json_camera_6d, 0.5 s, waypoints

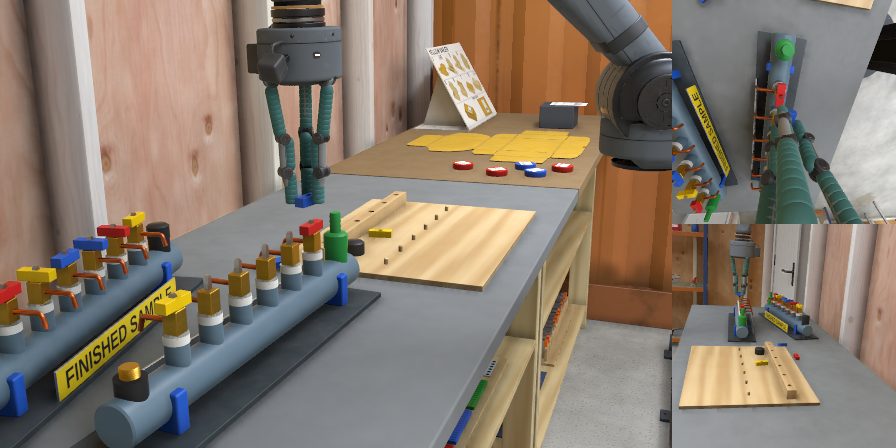R -38 -41 970, 3 96 27, 91 -14 40, 22. Base. Camera 397, -2 -96 -27
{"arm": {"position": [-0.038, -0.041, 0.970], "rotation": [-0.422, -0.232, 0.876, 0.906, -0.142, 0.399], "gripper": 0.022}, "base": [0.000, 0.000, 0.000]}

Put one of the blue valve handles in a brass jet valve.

{"arm": {"position": [-0.087, -0.005, 0.905], "rotation": [-0.556, -0.207, 0.805, 0.831, -0.171, 0.529], "gripper": 0.000}, "base": [0.000, 0.000, 0.000]}
